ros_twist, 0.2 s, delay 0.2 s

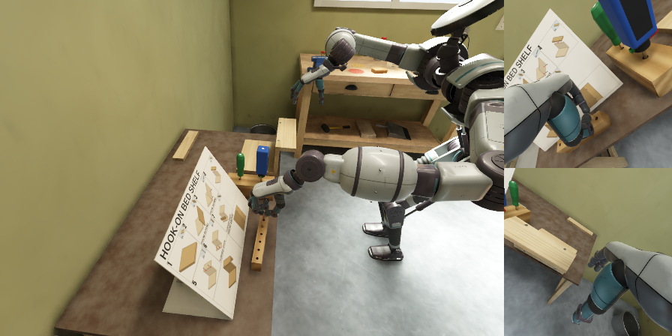R 683 11 233, 0 0 -100, 100 1 0, 108, tips 21 -6 153, 30 122 154, 6 122 154. L 827 629 75, 6 21 -98, -100 2 -5, 0, tips 24 -46 133, 27 -67 136, 9 -57 76. Base. Camera 793 1188 727, 10 -77 -62, -99 -14 1

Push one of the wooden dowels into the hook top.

right_twist: {linear: {x: 0.000, y: 0.000, z: 0.000}, angular: {x: 0.00, y: 0.00, z: 0.00}}
right_gripper: {position: 0.108}
right_thumb: {thumb_x: 0.000, thumb_y: 0.000, thumb_z: 0.000}
right_index: {index_x: 0.000, index_y: 0.000, index_z: 0.000}
right_middle: {middle_x: 0.000, middle_y: 0.000, middle_z: 0.000}
left_twist: {linear: {x: 0.000, y: -0.002, z: 0.006}, angular: {x: 0.00, y: 0.00, z: 0.00}}
left_gripper: {position: 0.000}
left_thumb: {thumb_x: 0.000, thumb_y: 0.000, thumb_z: 0.000}
left_index: {index_x: 0.000, index_y: 0.000, index_z: 0.000}
left_middle: {middle_x: 0.000, middle_y: -0.001, middle_z: 0.006}
cmd_vel: {linear: {x: 0.000, y: 0.000}, angular: {z: 0.00}}
